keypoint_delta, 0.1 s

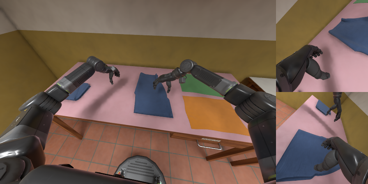R 163 462 454, -3 100 -3, -93 -1 37, 77, tips 15 1 125, 21 93 125, 4 93 126, -13 93 121, -28 95 107. L -181 462 571, 5 100 3, -36 4 -93, 78, tips 15 0 124, 21 -93 126, 4 -93 125, -12 -94 122, -27 -92 108. Base. Head 9 46. Camera 1419, 0 73 68, 100 0 0

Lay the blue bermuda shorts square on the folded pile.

R509504508492500487506500514t500500500i500500500m500500500r500500500l500500500 L523504497505500501498502495t500500500i500500500m500500500r500500500l499497498 B500500500 E501500
